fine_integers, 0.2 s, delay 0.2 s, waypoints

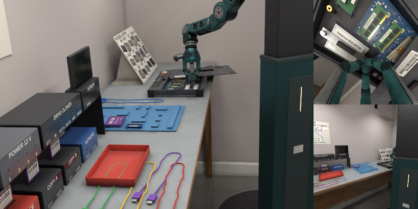R 447 176 51, 0 0 -100, 92 -38 0, 0, tips 0 -7 152, 6 3 152, -6 3 152. Base. Camera -1426 1024 602, 90 -31 -31, -35 -94 -6
44670,17641,5105,26095,17438,42,0,0,-664,15241,565,326,15194,-585,337,15220,0,0,0

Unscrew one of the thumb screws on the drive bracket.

44618,17572,5047,30991,4990,60,1305,0,1038,14240,-1429,-870,13789,1517,-863,13719,-2,1,-1
